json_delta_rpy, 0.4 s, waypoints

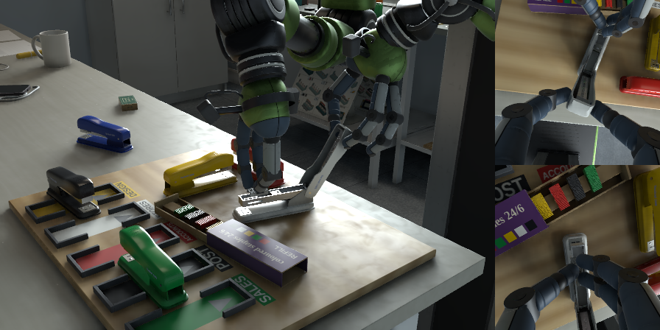R 435 -47 822, -5 -17 -98, -25 -95 18, 0, tips 0 -7 145, 12 7 146, -12 7 146. L 299 -15 868, 41 -3 -91, 5 -100 5, 32, tips 0 21 143, 12 -14 149, -12 -41 147. Camera 873 525 1160, -54 -74 -40, -80 59 -1

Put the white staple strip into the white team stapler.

{"right": {"position": {"x": -3.0, "y": -5.8, "z": -5.0}, "rotation": {"roll": 0.8, "pitch": -0.5, "yaw": -1.0}, "thumb": {"thumb_x": 0.0, "thumb_y": 8.0, "thumb_z": -3.5}, "index": {"index_x": 0.0, "index_y": -6.1, "index_z": -2.6}, "middle": {"middle_x": 0.0, "middle_y": -6.1, "middle_z": -2.6}}, "left": {"position": {"x": 0.1, "y": -0.2, "z": -0.4}, "rotation": {"roll": -0.1, "pitch": 0.0, "yaw": 0.0}, "grip": 0.13, "thumb": {"thumb_x": 0.0, "thumb_y": -8.5, "thumb_z": -3.2}, "index": {"index_x": 0.0, "index_y": 11.6, "index_z": -4.0}, "middle": {"middle_x": 0.0, "middle_y": -0.4, "middle_z": 0.0}}}
